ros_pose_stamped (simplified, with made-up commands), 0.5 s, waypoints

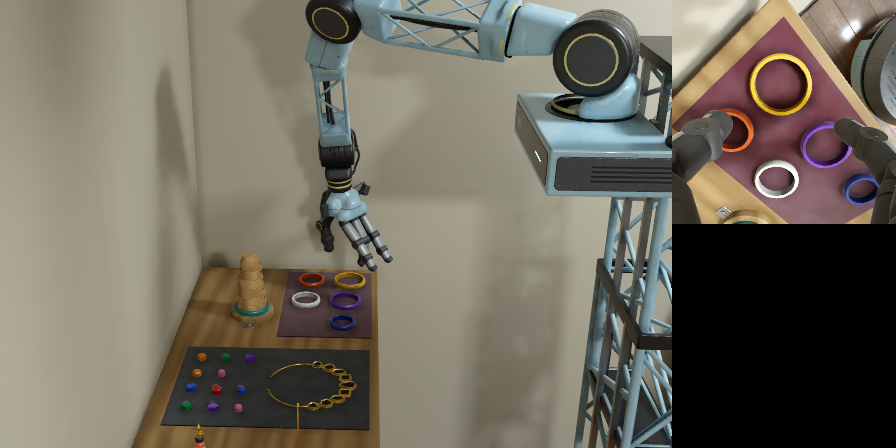R 511 -480 98, -8 -7 -99, -72 69 1, 92, tips 0 -59 176, 30 120 161, 0 57 178, -30 125 157. Camera 472 1618 1059, 3 -92 -39, -100 -3 0
pose: {position: {x: 0.5109, y: -0.4804, z: 0.0982}, orientation: {x: 0.392, y: -0.919, z: 0.016, w: 0.049}}
gripper: {position: 0.0925}
thumb: {thumb_x: 0.0000, thumb_y: -0.0591, thumb_z: 0.1760}
index: {index_x: 0.0303, index_y: 0.1196, index_z: 0.1614}
middle: {middle_x: 0.0000, middle_y: 0.0566, middle_z: 0.1782}
ring: {ring_x: -0.0303, ring_y: 0.1249, ring_z: 0.1566}

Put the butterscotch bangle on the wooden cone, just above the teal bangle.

pose: {position: {x: 0.5008, y: -0.4926, z: 0.0817}, orientation: {x: 0.312, y: -0.950, z: 0.004, w: 0.034}}
gripper: {position: 0.0929}
thumb: {thumb_x: 0.0000, thumb_y: -0.0593, thumb_z: 0.1760}
index: {index_x: 0.0303, index_y: 0.1244, index_z: 0.1568}
middle: {middle_x: 0.0000, middle_y: 0.0570, middle_z: 0.1782}
ring: {ring_x: -0.0303, ring_y: 0.1239, ring_z: 0.1567}
